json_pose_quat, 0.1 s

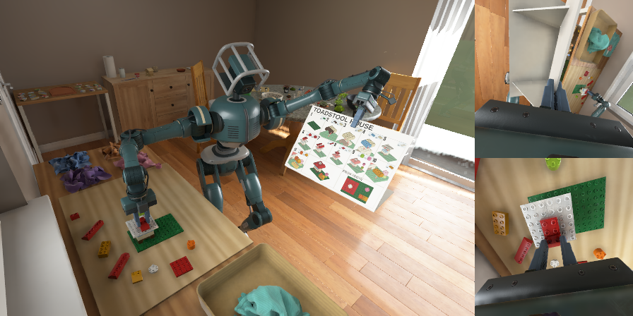R 402 -565 117, 0 0 -100, -19 98 0, 24. L 541 279 430, 13 -48 -87, 24 -83 50, 3. Base. Camera 1205 -594 828, -77 40 -50, 44 90 3
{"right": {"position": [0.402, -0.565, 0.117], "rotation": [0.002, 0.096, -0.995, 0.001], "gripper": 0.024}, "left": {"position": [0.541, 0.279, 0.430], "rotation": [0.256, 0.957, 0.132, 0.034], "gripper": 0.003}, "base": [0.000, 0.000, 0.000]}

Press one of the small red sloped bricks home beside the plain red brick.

{"right": {"position": [0.403, -0.565, 0.114], "gripper": 0.014}, "left": {"position": [0.541, 0.279, 0.431], "rotation": [0.258, 0.956, 0.132, 0.035], "gripper": 0.000}}
